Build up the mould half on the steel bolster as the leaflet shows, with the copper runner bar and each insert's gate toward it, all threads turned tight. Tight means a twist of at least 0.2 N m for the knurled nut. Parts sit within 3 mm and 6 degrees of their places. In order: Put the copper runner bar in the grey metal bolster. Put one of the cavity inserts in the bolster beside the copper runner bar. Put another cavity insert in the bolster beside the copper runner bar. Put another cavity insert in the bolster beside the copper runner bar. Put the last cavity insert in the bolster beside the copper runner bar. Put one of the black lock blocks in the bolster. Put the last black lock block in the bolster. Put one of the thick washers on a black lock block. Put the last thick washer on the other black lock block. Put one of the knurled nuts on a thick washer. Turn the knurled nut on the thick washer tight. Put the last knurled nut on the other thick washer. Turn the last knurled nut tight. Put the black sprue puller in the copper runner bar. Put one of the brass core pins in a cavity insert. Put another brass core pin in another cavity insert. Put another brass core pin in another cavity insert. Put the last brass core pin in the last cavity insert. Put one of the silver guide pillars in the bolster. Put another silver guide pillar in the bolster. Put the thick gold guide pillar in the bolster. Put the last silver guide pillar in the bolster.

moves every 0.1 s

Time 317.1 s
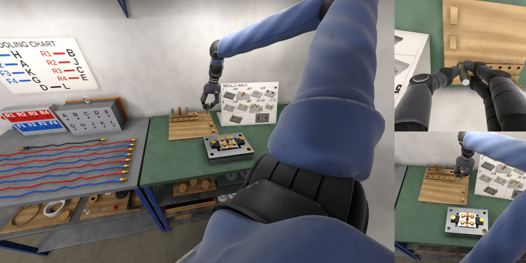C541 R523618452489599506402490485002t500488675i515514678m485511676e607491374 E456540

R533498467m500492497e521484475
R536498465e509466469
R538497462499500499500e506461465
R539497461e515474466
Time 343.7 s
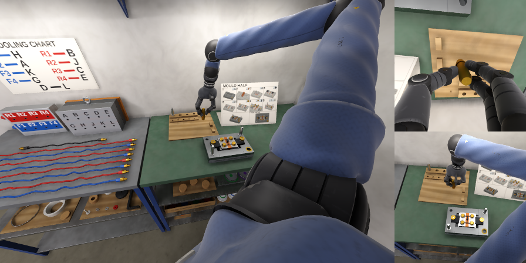C541 R513616434489599504402489485006t500486675i515518678m485510676e614500374 E456540

R524496478e531528491
R522496480
R521496480e523516488
R520495479e520503484
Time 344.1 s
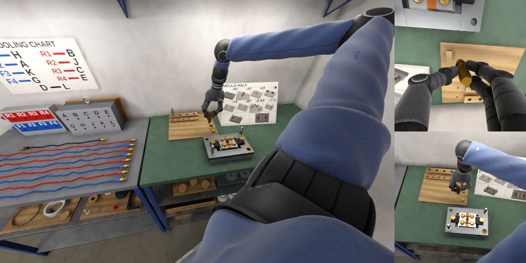C541 R524616424489599503402489484006t500486675i515518678m485510676e627510369 E456540

R520496480e515488480
R520496480499500500500e512478477
R522496479t500524488i500473488m500489496e510471473
R528496475e509458463
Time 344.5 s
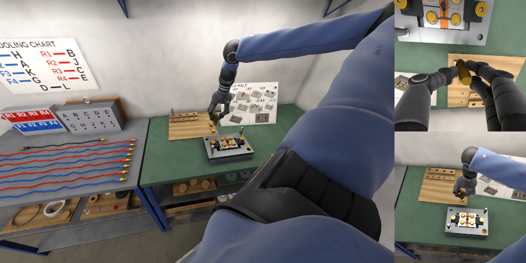C541 R533615416489599503402489484006t500486675i515518678m485510676e633502359 E456540

R535496468e510454455
R538495465e517467452
R539495464499500501500e522481453
R540497464t500523489i500474488m500490497e522486452
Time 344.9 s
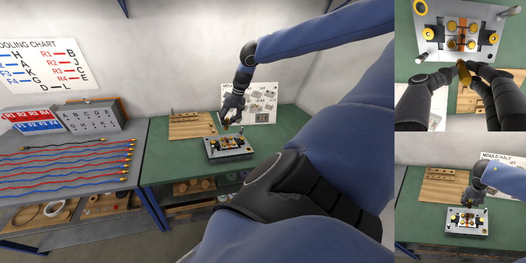C541 R548614402488599503402489484006t500486675i515518678m485510676e640487339 E456540

R541498464499499500500e519485451
R541500462499499500500e517486450
R541501461t500522489i500475488m500491496e516487448
R538508464499500500500t500520490i500477490m500493497e514492456
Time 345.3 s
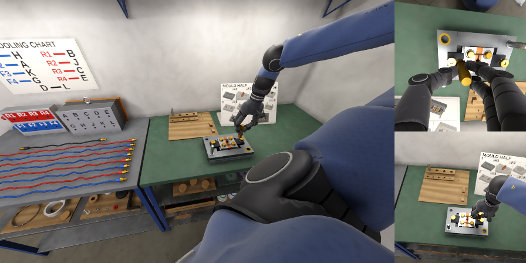C541 R565615387487599502402488483006t500486676i515518678m485510677e647480316 E456540

R533518468t500519491i500478490
R523524479499500500500i500477490m500494498e513512486
R511524490e513520501
R502517498t500518492
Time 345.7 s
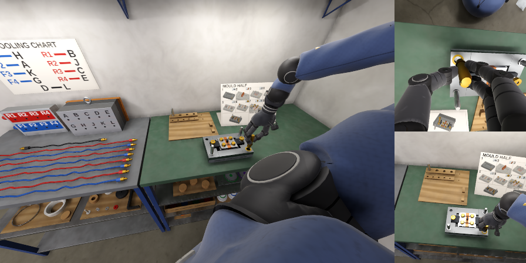C541 R575625378486599501402487484006t500486676i515518678m485510677e652484308 E456540

Rm500495498
hold
R499497498t500518492i500478490
hold
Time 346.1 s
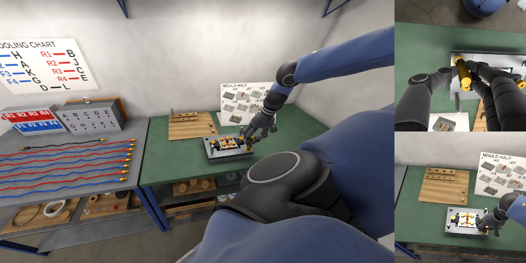C541 R575627378487599501402487484006t500486676i515518678m485510677e653485309 E456540

R501499499501500499500
R501501500502500499500t500517492m500496498
R500503500502500499500
R499504499
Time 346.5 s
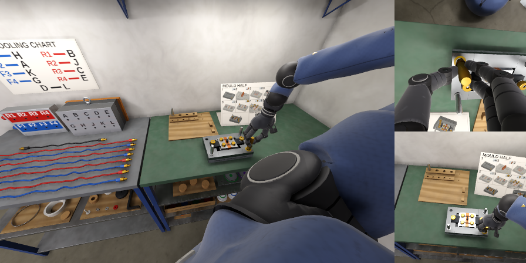C541 R576628378488599503402489483007t500486676i515518678m485510677e653485310 E456540

R499504499
R499504499t500518492i500477490m500495499
R500502499t500518491m500495498
hold
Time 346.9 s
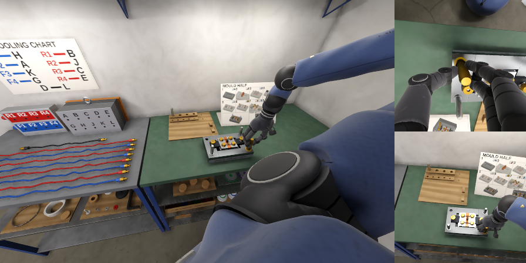C541 R576630378489599503402489483007t500486676i515518678m485510677e653487311 E456540

Rm500495498
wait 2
R499498499
hold
R498498499
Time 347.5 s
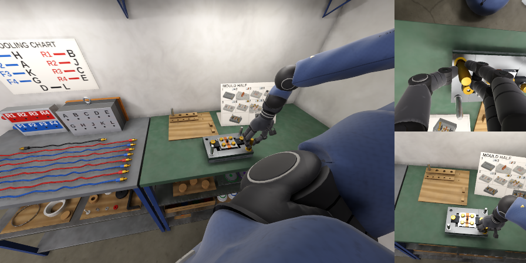C541 R576630378489599503402489483006t500486676i515518678m485510677e653486311 E456540

hold
hold
R500499499i500476489
R499502499
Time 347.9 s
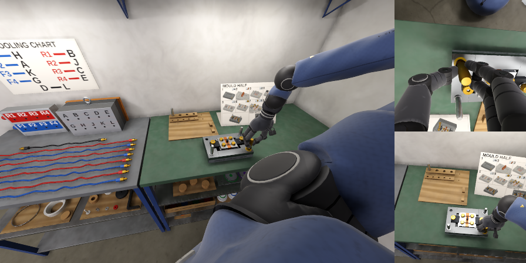C541 R576631378489599503402489483006t500486676i515518678m485510677e653487311 E456540

R499505499
R499507500
R499506499
R499503499
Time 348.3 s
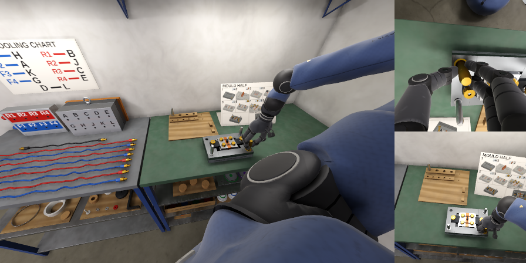C541 R576634378489599503402489483006t500486676i515518678m485510677e653488314 E456540

hold
Rt500519491
hold
R499500499t500515493i500481492m500496499
Rt500505498i500493498m500499500
Rt500499500i500501500m500501500
Rt500498500i500502500m500502500
Rt500497500i500503500m500504500
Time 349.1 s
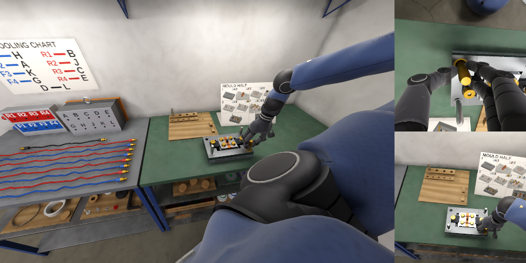C541 R576634378489599503402489483009t500484676i515520678m485511677e653488314 E456540

Rt500496500i500503500m500505501
Rt500493500i500505499m500511501
Rm500512501
Ri500500499m500509501
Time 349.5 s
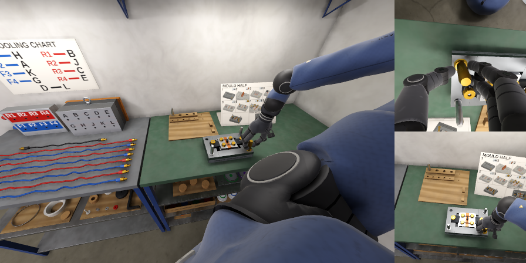C541 R576634378489599503402489483023t500477676i515525678m485520677e653489314 E456540

Ri500498500m500503500
hold
Rm500499500
hold
hold
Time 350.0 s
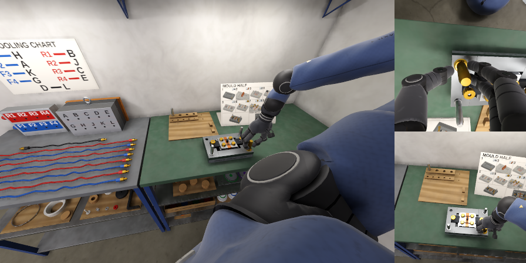C541 R576634378489599503402489483025t500476676i515523678m485523678e653489314 E456540

R500488499
R500477499
R499470498
R498468500
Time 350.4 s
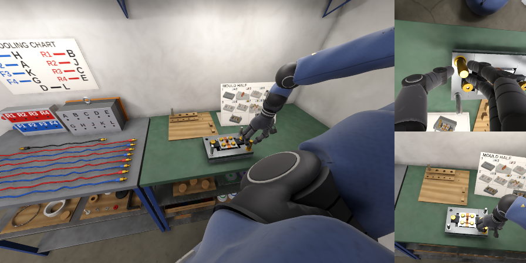C541 R576627378489599503402489483025t500476676i515523678m485523678e652485309 E456540

R491469506
R481473514500502500500t500499500i500501500
R468482523t500503499i500497499m500497499
R459490531500503500500t500501500i500499500m500499500
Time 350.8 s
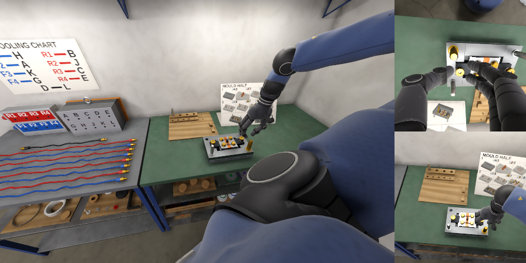C540 R568616384489599504402490485025t500476676i515523678m485523678e650482313 E456540

R453496535500503500500t500505499i500496499m500496499
R452499535500503500500t500511497i500492498m500492498
R454499533500503500500t500498501i500501501m500501501
R456499531501503500500t500496502m500503501
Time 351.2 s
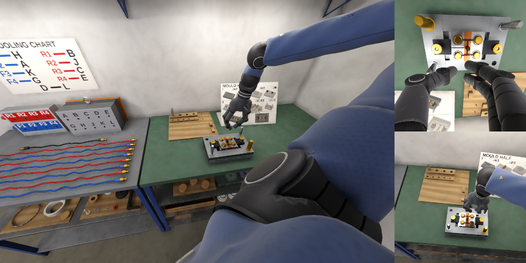C541 R552615397489599504401490489012t500483674i515518676m485517677e642490337 E456540

R461499527501503500500
R467499523501502500500e484524539
R470498521501502500500t500499500e486526535
R472498520
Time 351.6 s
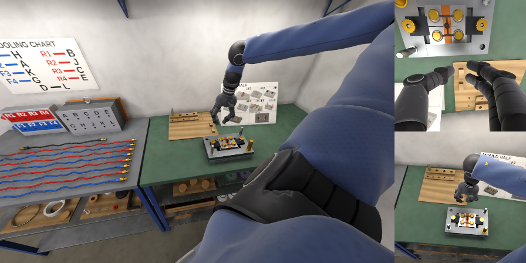C541 R535615410490599504401490493023t500477677i515522678m485522678e635499355 E456540

R474498519501501500500
R475498517501502500500
R475498517
R475498518501502501500
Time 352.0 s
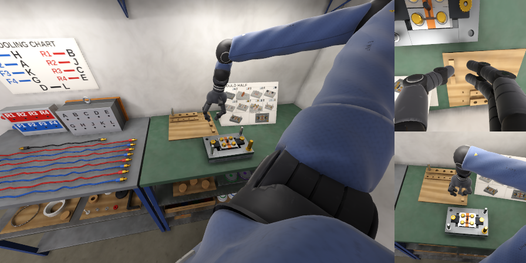C541 R524615418491599505401491495023t500476677i515522678m485522678e625500366 E456540

R475498518e478502520
R474498519501502500500e476500520
R472498520e470493518
R469498522501502501500e465488517
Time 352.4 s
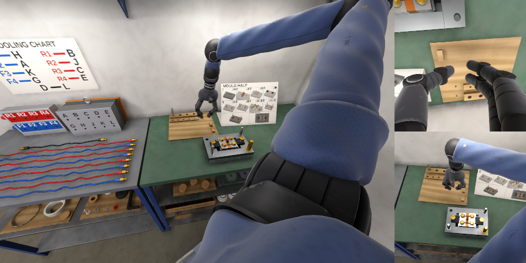C541 R513615427491599505400491498023t500476677i515522678m485522678e612497374 E456540

R466497524501502501500
R463498527501503501500
R459498530501503501500
R456498533501503501500
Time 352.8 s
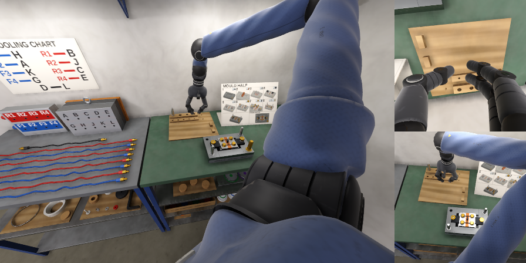C541 R497615439492599506400491502023t500476677i515522678m485522678e593490382 E456540

R454498534501503501500
R454498534501503501500
R455497534502503501500
R455497534502503501500
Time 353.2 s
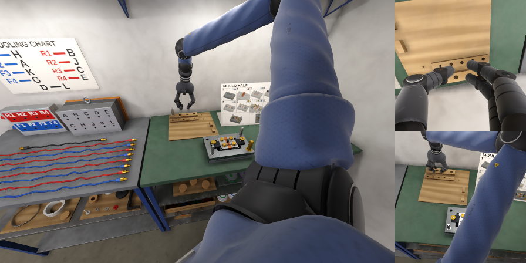C541 R478615454492599506401492506023t500476677i515522678m485522678e569487388 E456540

R455498533501503501500
R456502533501503500500
R459508531502503500500
R470513522502502501500
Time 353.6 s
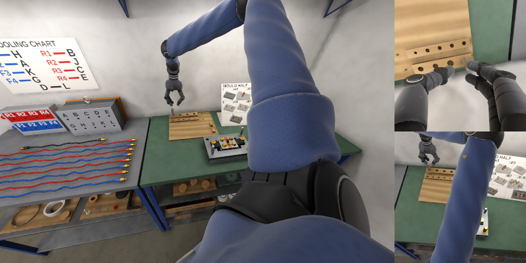C541 R459618468493600507401492510023t500476677i515522678m485522678e545490394 E456540

R486516512
R496510504
R500503499
hold
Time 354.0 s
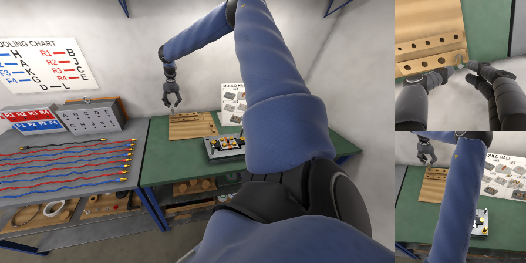C541 R455623471492599507401491511023t500476677i515522678m485522678e541493395 E456540

hold
R500498499
hold
R501498499
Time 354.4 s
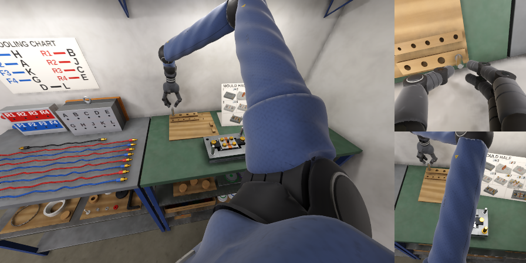C541 R455623472492599508401491511023t500476677i515522678m485522678e541493396 E456540

R502498499
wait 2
R500498498
hold
R500501498500501500500
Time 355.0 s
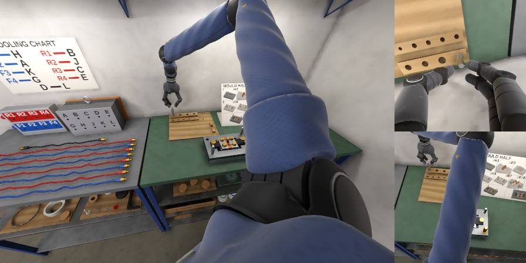C541 R456623472492599508401491511023t500476677i515522678m485522678e541493396 E456540

R500509498
R500519498
R500526498
R499527498
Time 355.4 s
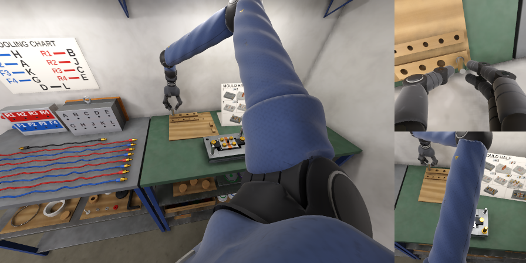C541 R455630472492599508401491512023t500476677i515522678m485522678e540497398 E456540

R500521498
R500512498
R500504498
hold
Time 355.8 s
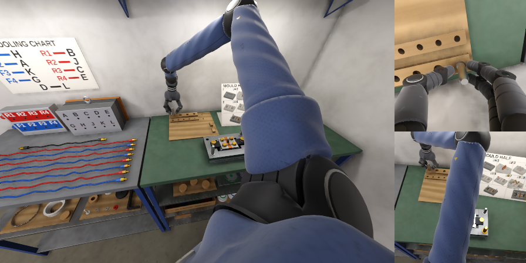C541 R455637471492599508401491512023t500476677i515522678m485522678e540501399 E456540

hold
Rt500505500i500495500m500495500
hold
Rt500505500i500494500
